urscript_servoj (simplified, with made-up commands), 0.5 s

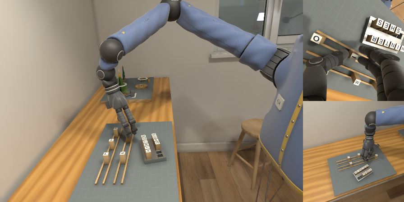R joints 123 27 -126 99 -66 42 41, 727 -128 78, -27 11 -96, -44 87 22, 23, tips 0 -24 177, 15 22 178, -15 22 179. Torso joints 489. Base. Camera 558 710 543, 7 -93 -37, -100 -5 -6
servoj([2.1489, 0.4694, -2.1925, 1.7354, -1.1562, 0.7381, 0.7091])
rq_move(216)
set_thumb([0.000, -0.024, 0.177])
set_index([0.015, 0.022, 0.178])
set_middle([-0.015, 0.022, 0.179])
set_torso([0.489])
set_base([0.000, 0.000, 0.0000])

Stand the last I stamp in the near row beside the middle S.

servoj([2.1386, 0.4697, -2.1921, 1.7399, -1.1515, 0.7232, 0.7128])
rq_move(230)
set_thumb([0.000, -0.019, 0.176])
set_index([0.015, 0.018, 0.178])
set_middle([-0.015, 0.018, 0.178])
set_base([0.000, 0.000, 0.0002])
